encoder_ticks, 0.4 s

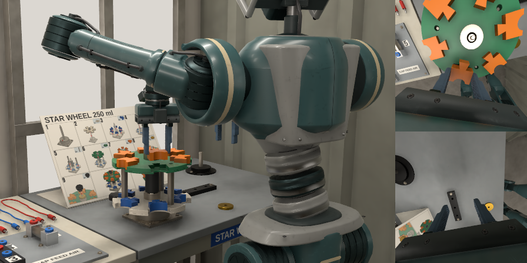R joints 86 36 -91 81 -93 87 122, 540 -196 182, 0 0 -100, -97 -23 0, 59. L joints 115 45 -117 126 -81 73 -120, 354 164 220, 0 0 -100, -27 -96 0, 47. Torso joints 490. Base. Camera -879 831 527, 83 -53 -18, -54 -84 1
3031,2453,1017,2964,993,3036,3434,59,3351,2564,718,3484,1126,2883,682,47,490,0,0,2048

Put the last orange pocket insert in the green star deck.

3031,2453,1017,2964,993,3036,3434,59,3334,2560,710,3493,1100,2869,681,36,490,0,0,2048
